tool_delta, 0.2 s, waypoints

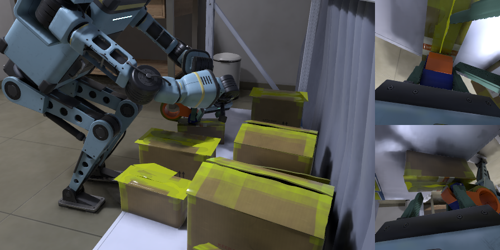R 84 475 1181, -26 76 60, -92 0 -40, 75. L 23 481 1211, -16 99 0, -4 0 -100, 58. Base. Camera 899, 0 40 92, 100 0 0

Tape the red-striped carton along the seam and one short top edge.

R496490526501500500500 L488499510500499500491 B500500500
